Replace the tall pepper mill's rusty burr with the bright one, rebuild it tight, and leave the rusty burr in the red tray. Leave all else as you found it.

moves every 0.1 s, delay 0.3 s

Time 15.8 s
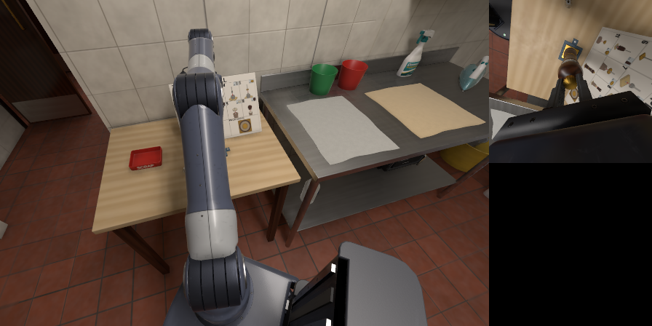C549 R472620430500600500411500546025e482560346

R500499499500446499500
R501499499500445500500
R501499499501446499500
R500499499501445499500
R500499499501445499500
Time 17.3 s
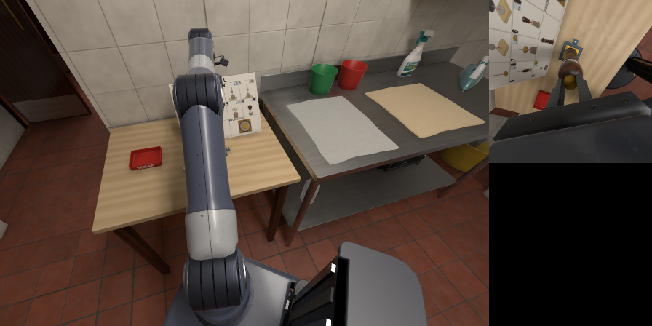C549 R472619430500600500588500453025e482560347

R501499499500498500500
hold
hold
hold
hold
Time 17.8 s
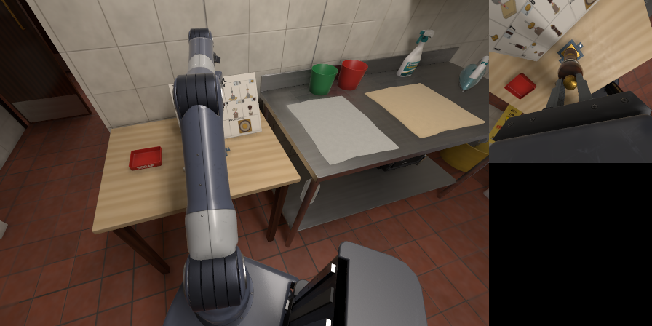C549 R472619430500600500599500489025e482560347

hold
hold
R501499498
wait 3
R501499499500500500510
R501499499500500500509
hold
hold
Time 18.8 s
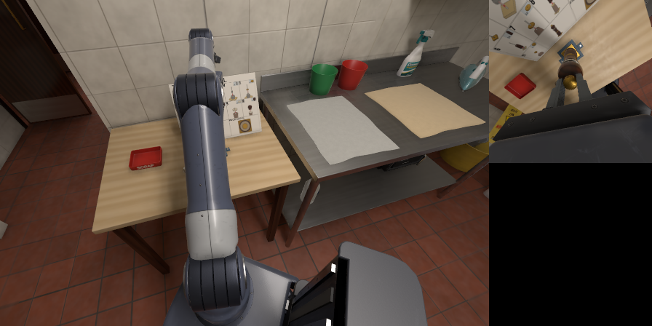C549 R472619430500600500599500489025e482560346

R499500499500513500500
R499500499500535500500
R500499499500549500500
R500499499500553500500
R500499499500555500500
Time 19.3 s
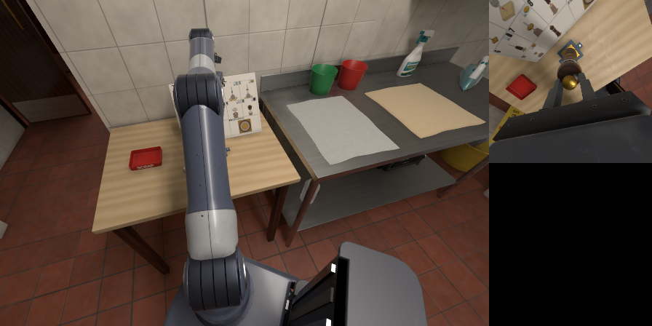C549 R472619430500600500598500481034e482560347

R500499499500555500500
R500499498500554500500
R500499498500554500500
R500499499500555500500
R500499499500554501500
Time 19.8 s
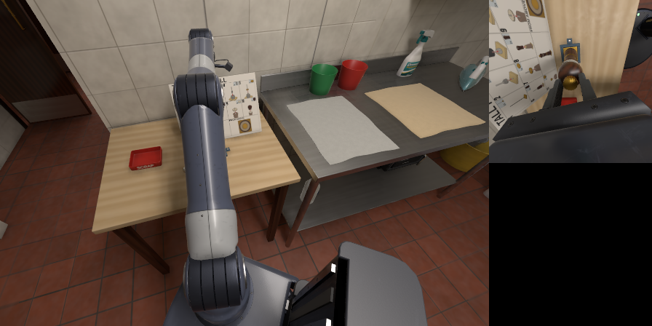C549 R472619430500600500538500407034e482560347

R500499499500554501500
R500499499500555500500
R500500499500555500500
R500500499500554500500
R501499499500554501500
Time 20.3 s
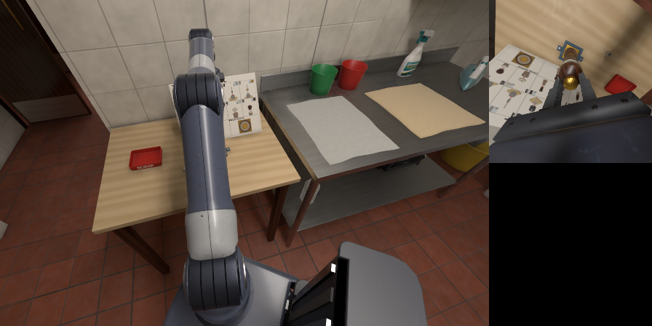C549 R472619430500600500439500420034e482560346

R500499499500555501500
R500499499500554500500
R500499499500554500500
R500499499500554500500
R500499499500554501500
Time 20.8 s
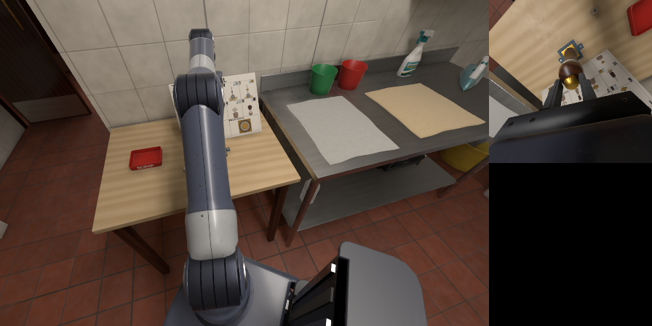C549 R472620430500600500401500513034e482560346

R500499499500554501500
R500499499500555500500
R500499499500555500500
R500499499500554500500
R501499499500554500500
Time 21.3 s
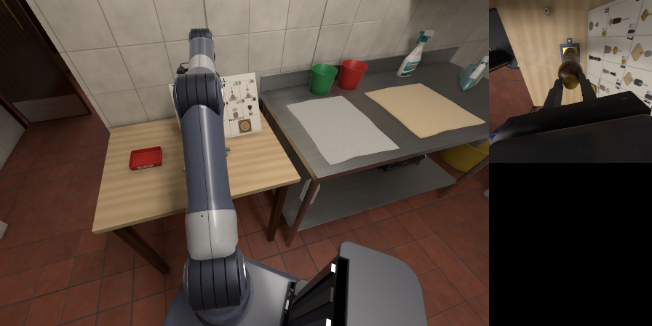C549 R472619430500600500460500592034e482560347

R500500499500554500500
R500500499500554500500
R500499498500555500500
R500499498501542500500
R500499499501520500500
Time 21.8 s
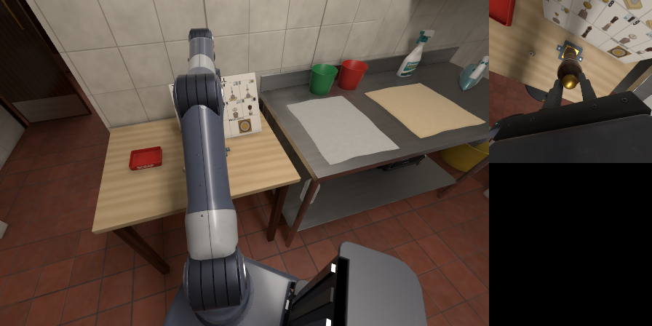C549 R472619430500600500559500581034e482560347

hold
hold
R500499499500500500466
hold
hold
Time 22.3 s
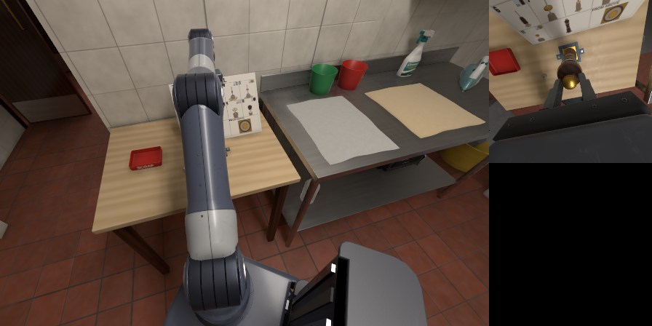C549 R472620430500600500594500534034e482560346

hold
hold
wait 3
R500499499500477500500
R500499499500453500500
R500499499500446500500
